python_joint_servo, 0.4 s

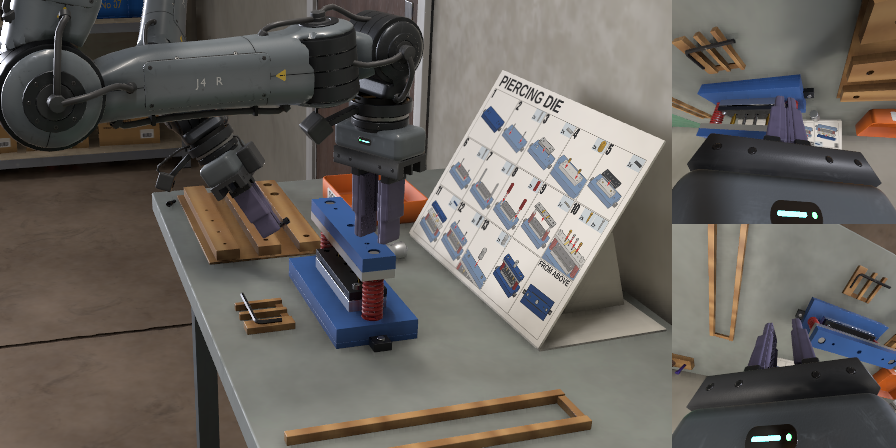R joints -20 3 -10 117 -8 -97 -12, 306 -184 189, 0 0 -100, -50 87 0, 24. L joints 33 40 -123 104 37 -48 61, 249 116 87, 50 -24 -83, 42 91 -1, 3. Torso joints 673. Base. Camera -65 -1207 605, 28 89 -35, 96 -29 1
right.servo_j([-0.357, 0.050, -0.171, 2.046, -0.134, -1.687, -0.213])
right.gripper.move(0.024)
left.servo_j([0.583, 0.691, -2.144, 1.814, 0.646, -0.837, 1.071])
left.gripper.move(0.003)
torso.move(0.673)
base.move(0.000, 0.000, 0.000)

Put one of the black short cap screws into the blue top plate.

right.servo_j([-0.283, 0.161, -0.552, 2.035, -0.100, -1.711, 0.148])
left.servo_j([0.422, 0.688, -2.155, 1.632, 0.991, -0.141, 0.691])
left.gripper.move(0.000)
